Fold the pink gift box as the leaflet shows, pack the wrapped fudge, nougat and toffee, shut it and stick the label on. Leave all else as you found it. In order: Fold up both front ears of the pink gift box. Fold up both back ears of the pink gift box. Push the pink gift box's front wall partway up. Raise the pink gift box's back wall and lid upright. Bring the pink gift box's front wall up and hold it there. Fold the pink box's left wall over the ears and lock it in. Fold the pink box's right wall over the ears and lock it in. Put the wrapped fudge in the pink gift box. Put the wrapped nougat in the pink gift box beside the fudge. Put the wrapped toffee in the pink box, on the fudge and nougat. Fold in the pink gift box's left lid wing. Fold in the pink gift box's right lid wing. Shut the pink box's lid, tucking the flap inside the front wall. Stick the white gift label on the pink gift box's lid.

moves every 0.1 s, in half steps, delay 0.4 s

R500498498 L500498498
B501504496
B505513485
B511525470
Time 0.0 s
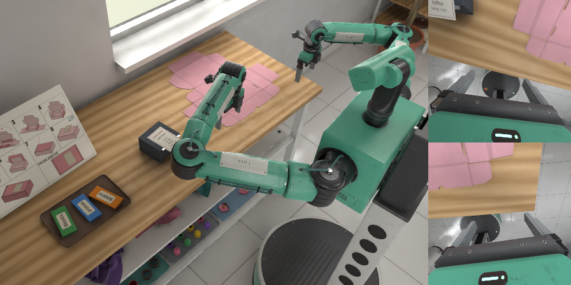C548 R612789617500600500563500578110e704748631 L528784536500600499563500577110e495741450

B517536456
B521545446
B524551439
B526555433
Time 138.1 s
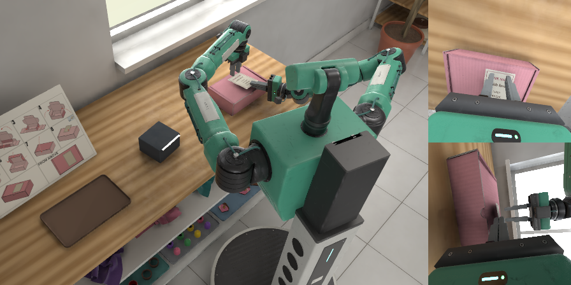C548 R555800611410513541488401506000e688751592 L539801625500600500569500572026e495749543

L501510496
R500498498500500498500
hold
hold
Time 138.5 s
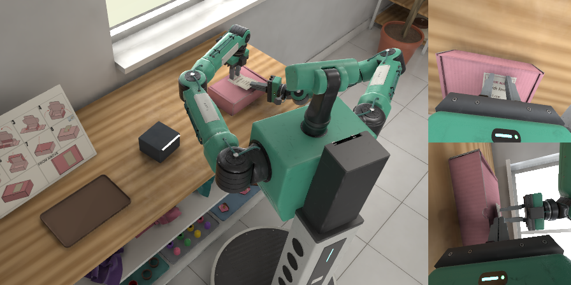C548 R554800611410513541488401506000e687752592 L539805625500600500569500572026e494751543

hold
R500492498
R500488498502500498512
R501490496
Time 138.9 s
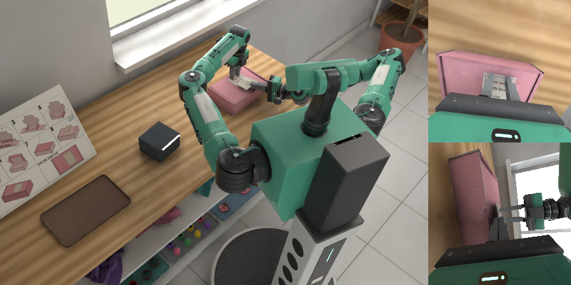C548 R554800611410514541488401506000e687752592 L539805625500600501569499572026e494752543

hold
R500496498500500500500
R500498498
R510498494e507498497
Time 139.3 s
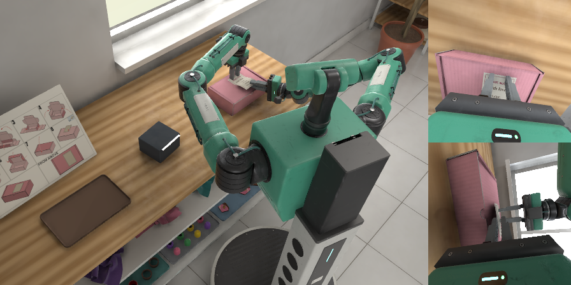C548 R554799611410514541488401506012e687751592 L539805625500600501569499572026e494752543

R523498487e521498488
R539498480e540500478
R546502475500500500540e545502473
R531502482500500500540e531506480
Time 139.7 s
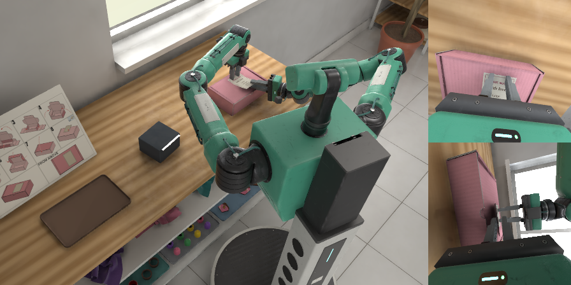C548 R555799610410514541488401506012e688751592 L539806625500600500569500572026e495752543

R508500493500500500534e511504494
R498498498
R496498499
R489500504
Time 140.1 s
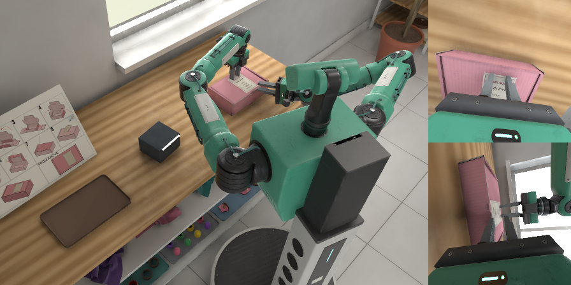C548 R564799607410514542488401506033e695751587 L539806625499600501569500572026e495752543

R480502508
R483502504 L509508488
L519508478
L534508465
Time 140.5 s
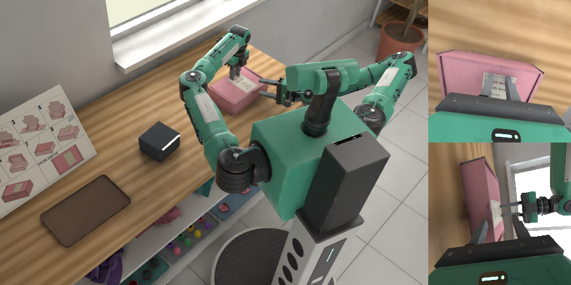C548 R563799607410514542488401506056e697751586 L539806625500600500569500572026e495752543

L542508456
L545508453
L545508453e493504496
R496496501 L547510455
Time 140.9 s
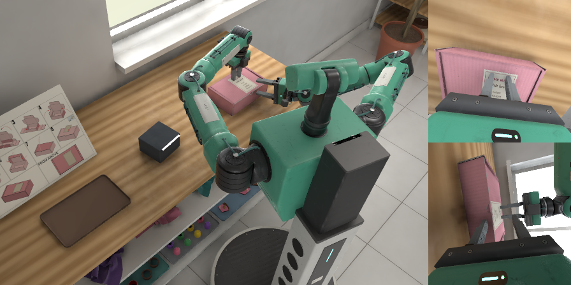C548 R561800607410514541487401506056e694752588 L541806623499600501570500572026e494752543

L544510457
L532508466
L524508475
L514508485
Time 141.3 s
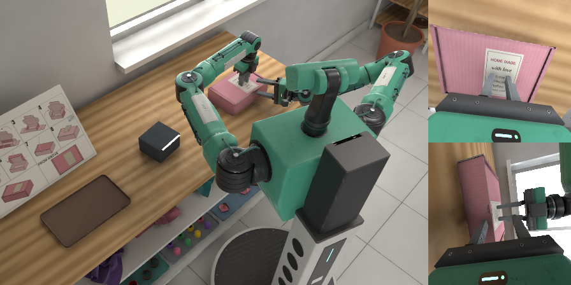C548 R561800608410514542487401506057e694751588 L550806614499600501569500572026e491752542

L508508490
hold
hold
hold
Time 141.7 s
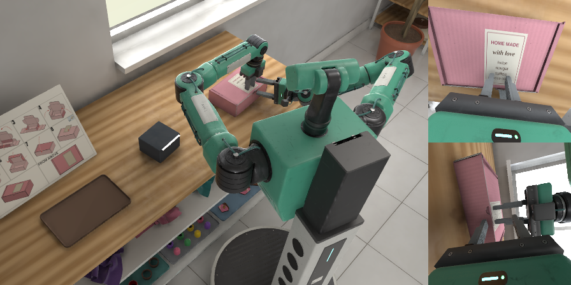C548 R561800607410514542487401507057e694751588 L555806609499600501570500572026e491752541

hold
R516492493502500500513 L500492498
R536482494500502498500 L498472498498500498540
R550466515494514490500 L487432495500500498540
R552450544488528481500 L469404485500500498539
